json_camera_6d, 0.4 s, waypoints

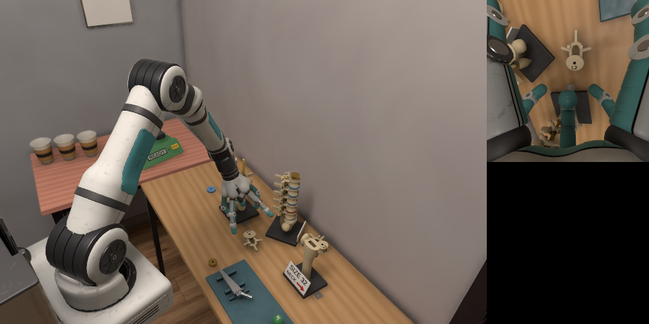R 8 174 1233, 32 85 41, -75 -4 67, 102, tips 0 -113 134, 103 -33 136, 25 35 146, 12 -17 93, -41 -14 146. Base. Camera 963, 1 -83 -56
{"arm": {"position": [0.008, 0.174, 1.233], "rotation": [-0.584, 0.522, -0.622, -0.746, -0.041, 0.665], "gripper": 0.102, "thumb": [0.000, -0.113, 0.134], "index": [0.103, -0.033, 0.136], "middle": [0.025, 0.035, 0.146], "ring": [0.012, -0.017, 0.093], "little": [-0.041, -0.014, 0.146]}, "base": [0.000, 0.000, 0.000]}

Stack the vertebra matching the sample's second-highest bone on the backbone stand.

{"arm": {"position": [0.022, 0.220, 1.247], "rotation": [-0.868, 0.279, -0.412, -0.497, -0.461, 0.735], "gripper": 0.102, "thumb": [0.000, -0.113, 0.134], "index": [0.102, -0.033, 0.136], "middle": [0.025, 0.035, 0.146], "ring": [0.012, -0.017, 0.093], "little": [-0.041, -0.014, 0.146]}, "base": [0.000, 0.000, 0.000]}
